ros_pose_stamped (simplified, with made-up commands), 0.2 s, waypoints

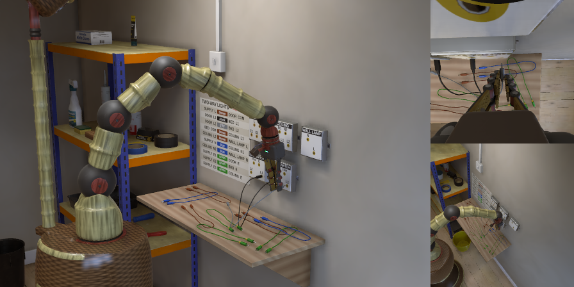R 582 -394 175, 18 -6 -98, -34 -94 0, 10. Base. Camera -1267 -1382 854, 80 55 -24, 57 -82 0
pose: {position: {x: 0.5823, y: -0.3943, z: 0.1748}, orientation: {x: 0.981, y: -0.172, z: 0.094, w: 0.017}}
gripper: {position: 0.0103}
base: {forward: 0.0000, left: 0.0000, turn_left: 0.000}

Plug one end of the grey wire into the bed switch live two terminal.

pose: {position: {x: 0.5858, y: -0.3936, z: 0.1707}, orientation: {x: 0.980, y: -0.172, z: 0.096, w: 0.019}}
gripper: {position: 0.0000}
